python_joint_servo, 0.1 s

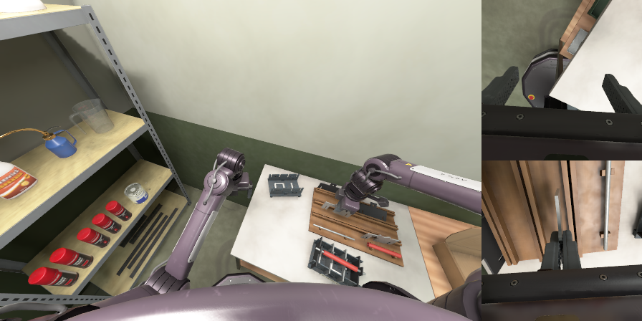R joints 76 76 -106 92 -61 -5 45, 403 -448 790, 0 0 -100, -87 49 0, 3. L joints 13 -8 -29 100 -2 -115 32, 443 0 883, 0 0 -100, 0 -100 0, 110. Torso joints 744. Base. Camera 133 -9 1452, 65 -4 -76, -6 -100 0
right.servo_j([1.323, 1.318, -1.841, 1.609, -1.061, -0.087, 0.788])
right.gripper.move(0.003)
left.servo_j([0.219, -0.144, -0.510, 1.745, -0.038, -2.005, 0.562])
left.gripper.move(0.110)
torso.move(0.744)
base.move(0.000, 0.000, 0.000)

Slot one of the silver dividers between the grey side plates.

right.servo_j([1.370, 1.264, -1.778, 1.631, -1.177, -0.089, 0.980])
right.gripper.move(0.000)
left.servo_j([0.220, -0.144, -0.508, 1.743, -0.038, -2.004, 0.561])
